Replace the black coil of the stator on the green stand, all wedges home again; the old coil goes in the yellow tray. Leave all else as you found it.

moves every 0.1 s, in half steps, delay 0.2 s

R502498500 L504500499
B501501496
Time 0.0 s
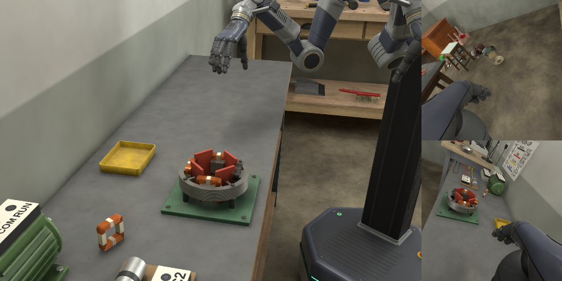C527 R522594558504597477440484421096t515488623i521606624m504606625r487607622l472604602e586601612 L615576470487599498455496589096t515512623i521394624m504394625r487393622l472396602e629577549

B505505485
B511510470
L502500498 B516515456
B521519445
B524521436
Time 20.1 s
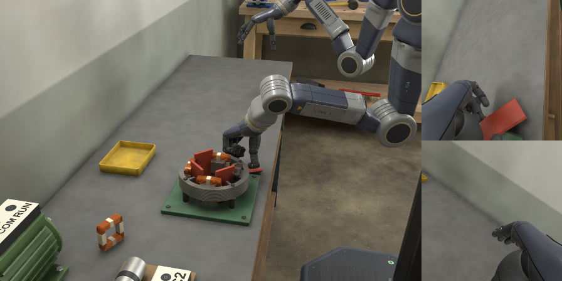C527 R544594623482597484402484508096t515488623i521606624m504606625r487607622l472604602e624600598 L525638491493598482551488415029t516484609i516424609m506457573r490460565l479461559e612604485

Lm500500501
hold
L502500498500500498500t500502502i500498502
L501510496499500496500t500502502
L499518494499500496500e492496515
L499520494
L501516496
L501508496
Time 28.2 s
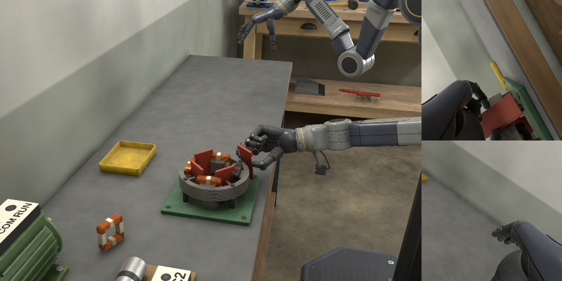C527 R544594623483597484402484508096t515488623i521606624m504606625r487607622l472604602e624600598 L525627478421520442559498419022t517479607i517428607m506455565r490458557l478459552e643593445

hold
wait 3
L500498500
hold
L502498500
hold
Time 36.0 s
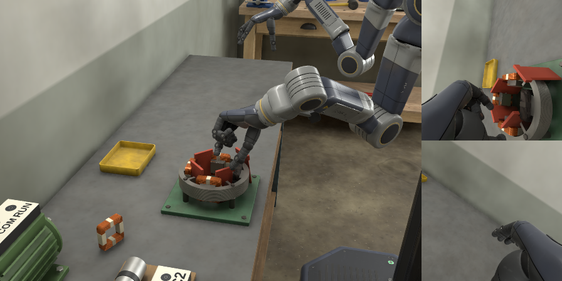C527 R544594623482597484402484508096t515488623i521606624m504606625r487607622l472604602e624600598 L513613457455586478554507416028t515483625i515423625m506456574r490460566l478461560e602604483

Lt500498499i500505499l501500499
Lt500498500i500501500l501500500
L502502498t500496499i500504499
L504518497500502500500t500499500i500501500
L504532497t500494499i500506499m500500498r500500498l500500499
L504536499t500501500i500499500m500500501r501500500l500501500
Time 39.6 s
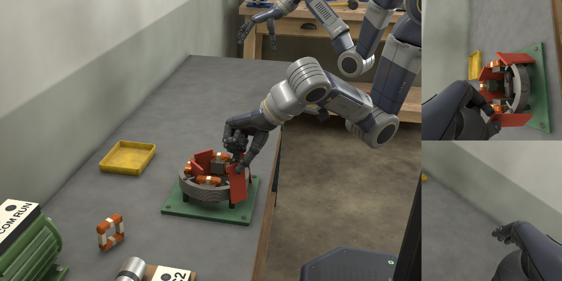C527 R544594623482597484402484508096t515488623i521606624m504606625r487607622l472604602e624600598 L519613449464586464553487416000t515461624i516446626m506456563r490458556l478458551e601603481

hold
hold
L500508500502498502500
L500516500503498504500
L500520502503498506500
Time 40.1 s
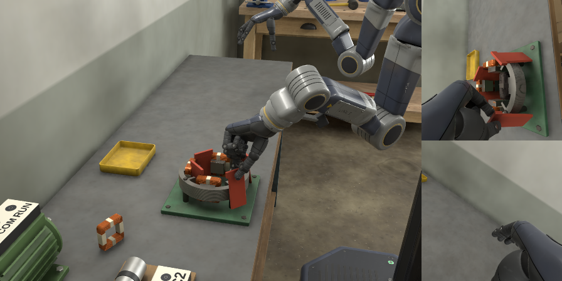C527 R544594623483597484402484508096t515488623i521606624m504606625r487607622l472604602e624600598 L518617449463586464553487416000t515461624i516446626m506455563r490458556l478458551e603604481

L502518502503496504500t501491497i502509497r500499500
L500510502t500497499i500503499
L499504504498500498500t500501500i500499500r500501500
Lt500502500i499498500r500501500
L500500500498500500500t500503500i499497500
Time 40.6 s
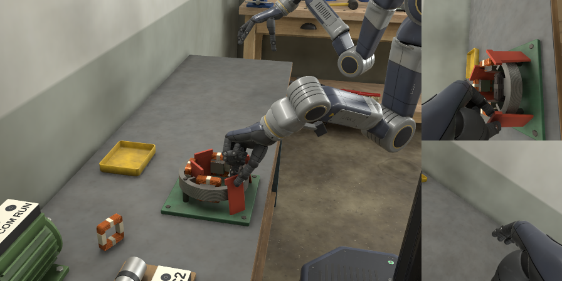C527 R544594623482597484402484508096t515488623i521606624m504606625r487607622l472604602e624600598 L518622449462586465556490417000t515462625i516445626m506455563r490457556l478458551e608605479

Lt500504500i499496500
Lt500511500i499488500m500501505r500500503l500502503
Lt500511500i499488500m500501504r500501503l500501503
Lm500501508r500501507l501502505
Lm500500504l501501502
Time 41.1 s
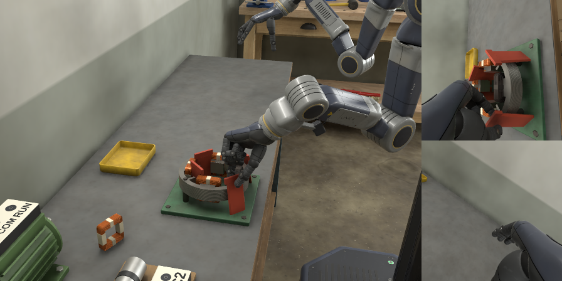C527 R544594623482597484402484508096t515488623i521606624m504606625r487607622l472604602e624600598 L518622450463585463555489418009t515470625i515436626m506456565r490459558l478459552e608605479

Lm500499504l500500502
L502494500m500500502r500500502l501501503
L502476500m500500502r500500502
L502460502500496500500m500500502r500500502l501501503
L503460508500488502500m500500502
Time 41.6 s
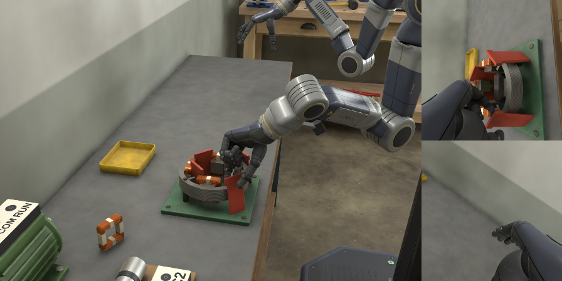C527 R544594623482597484402484508096t515488623i521606624m504606625r487607622l472604602e624600598 L518621450463585463555489418018t514476625i515430626m506456571r490460564l478460557e608605479

L502466514501480504500m500500502
L505478515501474504500
L505488519503470504500
L504496524503468504500
L502498526501468504500
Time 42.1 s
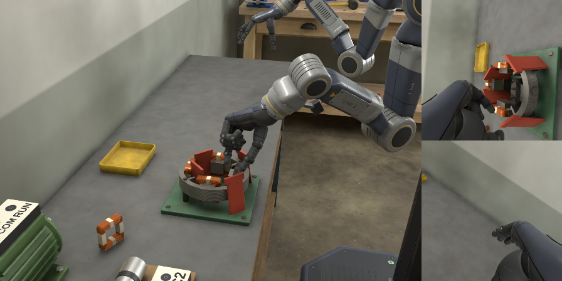C527 R544594623483597484402484508096t515488623i521606624m504606625r487607622l472604602e624600598 L518612453467585458569491428018t514476625i515430626m507457574r490460566l479461559e609605479

L504498522501470506500
L503498520501472506500
L504502522503470504500
L504504524503466504500
L504508524501464506500
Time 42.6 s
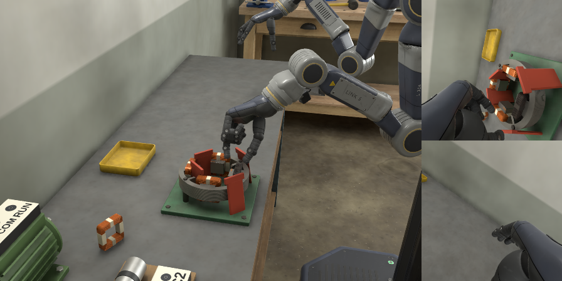C527 R544594623483597484402484508096t515488623i521606624m504606625r487607622l472604602e624600598 L519612459477584451587495451018t514476625i515430626m507457574r490460566l479461559e617605474

L503508520501468506500
L502508514503476504500
L503506508502482502500
hold
hold
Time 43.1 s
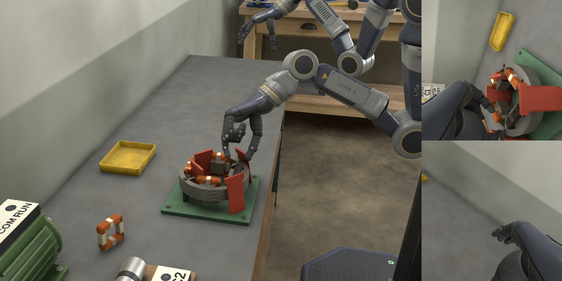C527 R544594623482597484402484508096t515488623i521606624m504606625r487607622l472604602e624600598 L520614464488584448597499476018t514476625i515430626m507457574r490460566l479461559e618605472

hold
L502518498500500502500
L502536498
L502540498
L502534498t500495500i500507500
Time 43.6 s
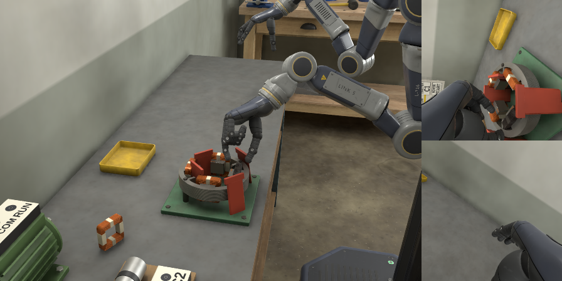C527 R544594623482597484402484508096t515488623i521606624m504606625r487607622l472604602e624600598 L520617464489584447598500479018t514476625i515430626m507457574r490460566l479461559e619605472

L502520500498500502500t500494500
L502508500t501494500i501508500
Lt500495500i501508500
Lt500495500i501508500
Lt500495500i501508500
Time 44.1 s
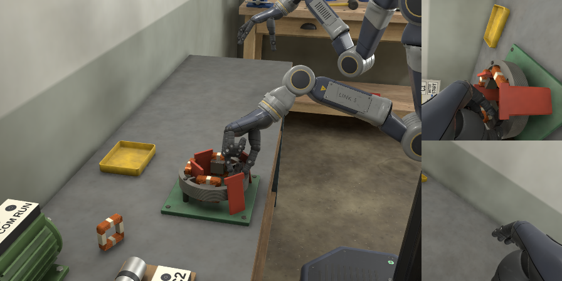C527 R544594623482597484402484508096t515488623i521606624m504606625r487607622l472604602e624600598 L520623464488584447598500479009t515471625i515437626m507457574r490460566l479461559e623604468

Lt500499500i500504499
Lt500495498i501508497m500500499
Lt501490497i502511496m500500497r500500497l500499498
Lt501487496i502513495l501500497
Lm500500497r500500497l501500497
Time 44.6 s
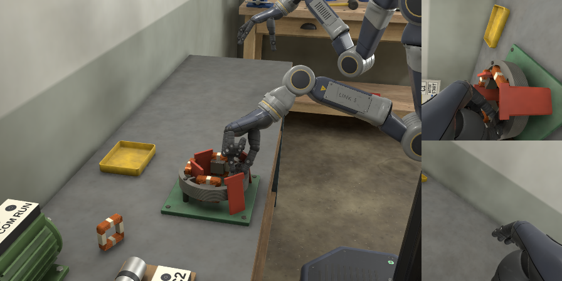C527 R544594623482597484402484508096t515488623i521606624m504606625r487607622l472604602e624600598 L520623464488584447598501479004t515469625i516443626m507456574r490460566l479461559e623604468

Lm500500497r500500497l501500498
Lm500500497l500500498
L500498500m500500497r500500497l500500498
L494498501
L484498503m500500497r500499497l500499498
L475498506
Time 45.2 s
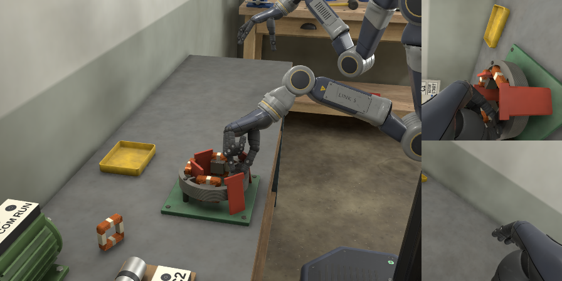C527 R544594623482597484402484508096t515488623i521606624m504606625r487607622l472604602e624600598 L520623464488584447598500479003t515467624i516444626m507456568r490460560l479461554e623604468

L469498507m500500497r500499498l500499498
L466498505
L468494505m500499498r500499498l500499499
L481472505
L494446501e471496535
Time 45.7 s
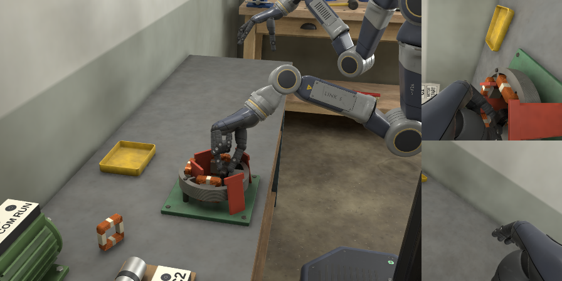C527 R544594623483597484402484508096t515488623i521606624m504606625r487607622l472604602e624600598 L512623466488584447598500479003t515468624i516444626m507456564r490459557l478460552e616605475

L502426500m500500499r499499499l500499499
L502418502
L487418508500504500500
L469428521500512500500
L443456538500518500500
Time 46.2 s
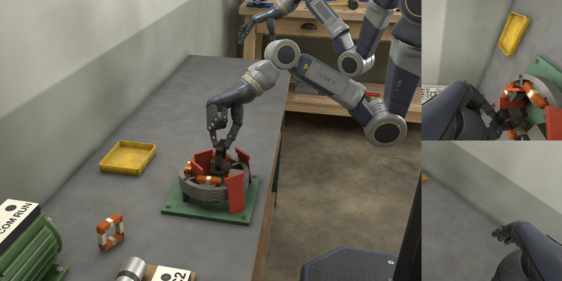C527 R544594623482597484402484508096t515488623i521606624m504606625r487607622l472604602e624600598 L510606467488584447598501478003t515468624i516444626m507455563r490457556l478458551e607604484

L425486549500524500500
L415500552500526500500
L415502552500528500500
L418510554500528502500
L419520552500528502500
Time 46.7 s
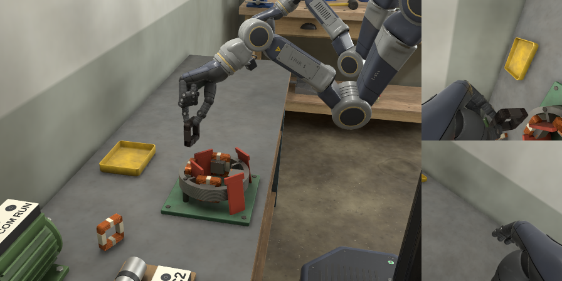C527 R544594623482597484402484508096t515488623i521606624m504606625r487607622l472604602e624600598 L491599479478584450591500459003t515467624i516444626m507455563r489457556l478458551e590597495

L419530552500528502500e455472511
L421538549500528502500e457472507
L425544549502528502500e456472501
L425546547502528502500
L427546546500526502500
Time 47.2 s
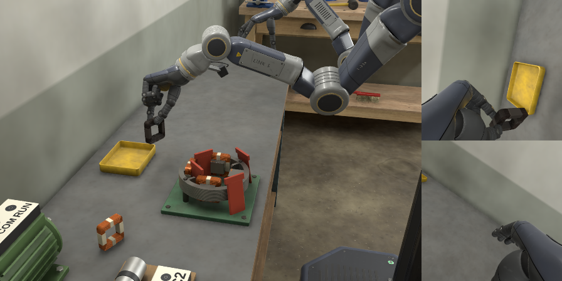C527 R544594623482597484402484508096t515488623i521606624m504606625r487607622l472604602e624600597 L468606493466584457578499437003t515468624i516444626m507455563r489457556l478458551e576590499

L432542543500524502500
L449534535502520502500
L465522522502514502500
L485512510502508502500
hold
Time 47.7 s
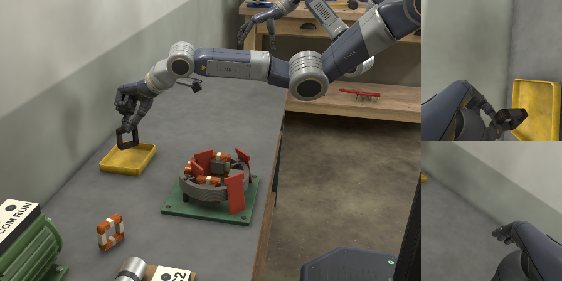C527 R544594623482597484402484508096t515488623i521606624m504606625r487607622l472604602e624600597 L449617505458584465563499422003t515468624i516444626m507455563r489457556l478458551e563579497

L504500501
hold
L504502499
L506512501502498502500
L511522504505498503500
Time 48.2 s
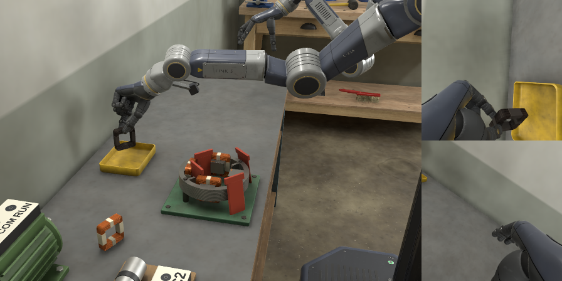C527 R544594623482597484402484508096t515488623i521606624m504606625r487607622l472604602e624600597 L448618506457584467561500421003t515468624i516444626m507455563r489457556l478458551e561578496

L511526504505498503500
L508528501
L504528499t502488496i502512496
L502524498t502491497i502509497
L502514500t500497499i500503499
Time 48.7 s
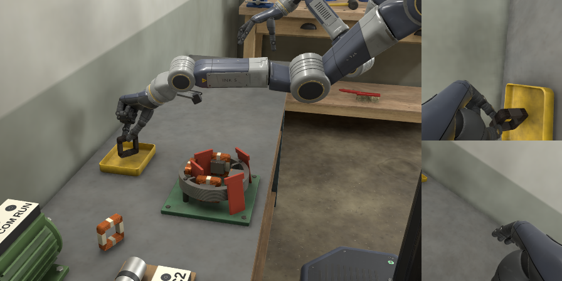C527 R544594623482597484402484508096t515488623i521606624m504606625r487607622l472604602e624600597 L450625507456584468562503422003t515468624i516444626m507455563r489457556l478458551e563580496

L504504499t500501500i500499500
L504500499t499502500i499498500
Lt500503500i500497500
Lt500504500i500496500
Lt500509500i499488499m500501505r500500503l501502503
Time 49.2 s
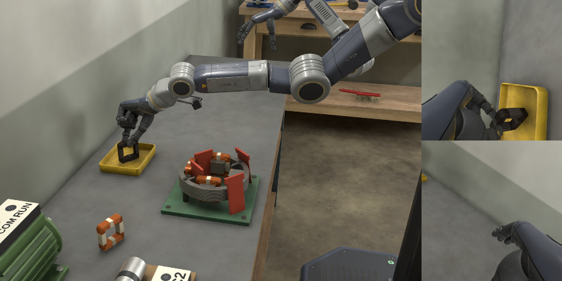C527 R544594623482597484402484508096t515488623i521606624m504606625r487607622l472604602e624600598 L449628507456584468562503422007t515470624i516442626m507455563r489457556l478458551e563581495

Lt500505500i499490499m500501504r500501504l500501503
Lm500501508r500502507l501502506
Li500498500r500501504l500501504
L502486498m500500503r500500504
L502468498m499500502r500500502l500500502
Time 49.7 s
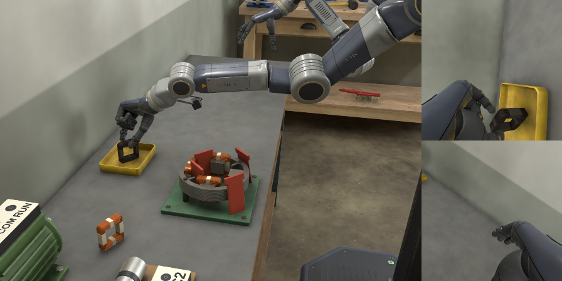C527 R544594623482597484402484508096t515488623i521606624m504606625r487607622l472604602e624600597 L449628507456584468562503422018t515476624i515430625m507457569r490459561l478460556e563581495

L503454483500498502500m499500502r500500502
L506450461500496500500r500500502l501500502
L507458434500494498500m500500502e497500492
L506472414500490498500r500501501e496502487
L507486404500490498500e496504476
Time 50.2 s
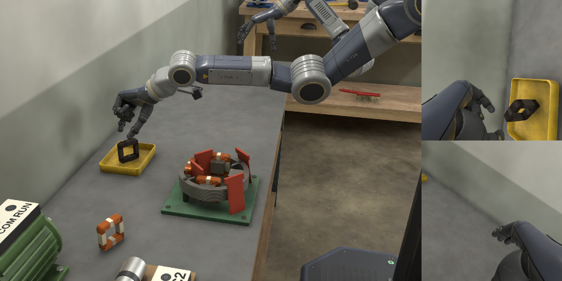C527 R544594623482597484402484508096t515488623i521606624m504606625r487607622l472604602e624600597 L450620503456584468563503422018t515476624i515430625m506457573r490459565l478460558e564581495

L508494399500490500500m500499501e493504471
L508498399500490500500e493502471
L508500401498492498500
L508498401498492498500
L508498401500490498500
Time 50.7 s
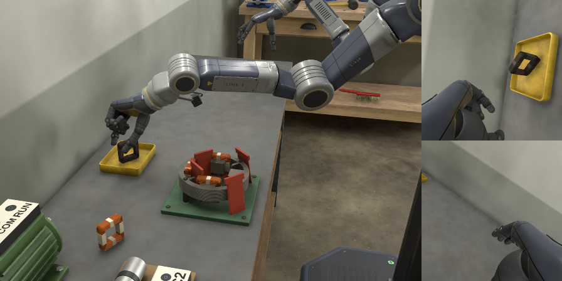C527 R544594623482597484402484508096t515488623i521606624m504606625r487607622l472604602e624600597 L451616475460584464570502429018t515476624i515430625m506456574r490460566l479460559e563583489

L508498401500490500500
L508498401500490500500
L508498401500490498500
L509500403498492498500
L509506407498492498500e484484464
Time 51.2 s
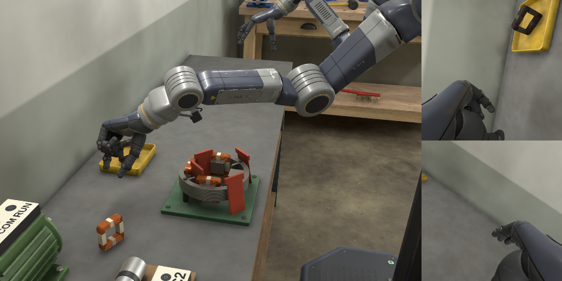C527 R544594623482597484402484508096t515488623i521606624m504606625r487607622l472604602e624600597 L453616448464584460576501435018t515476624i515430625m506456574r490460566l479460559e560582479

L509516416500490498500e484482464
L505518432500492500500e489486467
L506518450498494500500e494490475
L504510473
L503502491
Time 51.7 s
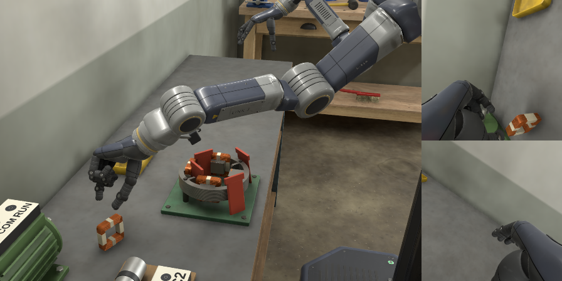C527 R544594623482597484402484508096t515488623i521606624m504606625r487607622l472604602e624601598 L455619427469585457581500441018t515476624i515430625m506456574r490460566l479460559e556578469

hold
hold
hold
hold
L504518499
L504534499502502502500
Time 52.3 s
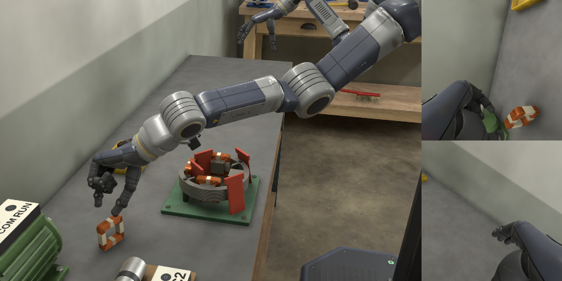C527 R544594623483597484402484508096t515488623i521606624m504606625r487607622l472604602e624600597 L455621423469584456582499442018t515476624i515430625m506456574r490460566l479460559e556577467

L504538499
L502530502t500496500i500504500
L502518502t500495500i500505500
L502506500t500495500i500505500
Lt500495500i500505500
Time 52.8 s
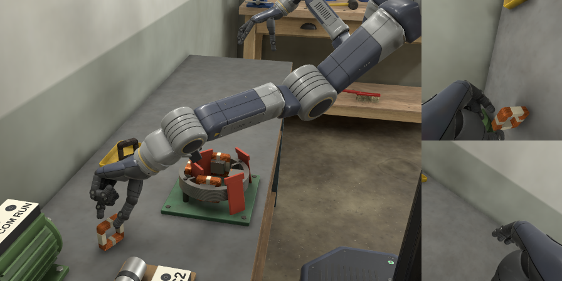C527 R544594623483597484402484508096t515488623i521606624m504606625r487607622l472604602e624600597 L455628423469585457581500441017t515476624i515430625m506456574r490460566l479460559e557578466

Lt500496500i500505500
Lt500496500i500505500
Lt500496500i500505500
Lt500496500i501505500
Lt500498500i500502500
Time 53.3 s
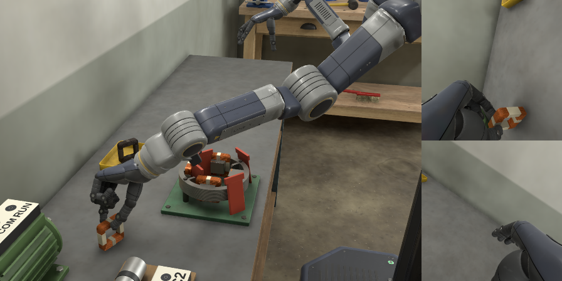C527 R544594623482597484402484508096t515488623i521606624m504606625r487607622l472604602e624600597 L455630423468585457581500441006t515468624i516438626m506456574r490460566l479460559e557578466

Lt501496498i501505498m500500499
Lt501492497i501509497m500500497r500499498l500500498
Lt501488496i502512496r500500497
Lm500500497l501500497
Lm500500497r500500497
